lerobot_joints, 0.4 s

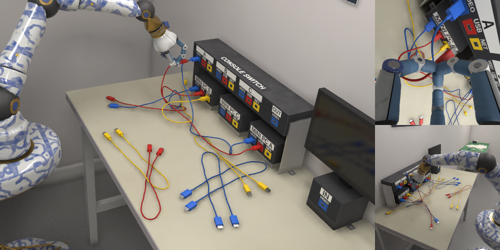R joints -45 41 -56 79 39 43 50, 708 88 191, 56 -5 -83, 34 -90 28, 0, tips 0 -10 133, 5 2 130, -8 5 133. Torso joints 499. Base. Camera -52 -1284 909, 43 73 -53, 88 -47 7
{"j1.pos": -44.8, "j2.pos": 40.6, "j3.pos": -55.6, "j4.pos": 79.4, "j5.pos": 38.7, "j6.pos": 43.4, "j7.pos": 50.4, "grip.pos": 0, "thumb_x.pos": 0.0, "thumb_y.pos": -9.9, "thumb_z.pos": 133.3, "index_x.pos": 5.0, "index_y.pos": 2.2, "index_z.pos": 130.3, "middle_x.pos": -7.6, "middle_y.pos": 5.2, "middle_z.pos": 133.3, "t1.pos": 498.7, "forward.pos": 0.0, "left.pos": 0.0, "turn_left.pos": 0.0}

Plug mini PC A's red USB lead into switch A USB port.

{"j1.pos": -35.9, "j2.pos": 47.0, "j3.pos": -50.4, "j4.pos": 67.7, "j5.pos": 41.8, "j6.pos": 46.3, "j7.pos": 48.7, "grip.pos": 0, "thumb_x.pos": 0.0, "thumb_y.pos": 1.1, "thumb_z.pos": 125.1, "index_x.pos": -6.0, "index_y.pos": -3.7, "index_z.pos": 122.1, "middle_x.pos": 6.3, "middle_y.pos": -3.7, "middle_z.pos": 121.1, "t1.pos": 498.7, "forward.pos": 0.0, "left.pos": -0.1, "turn_left.pos": 0.0}
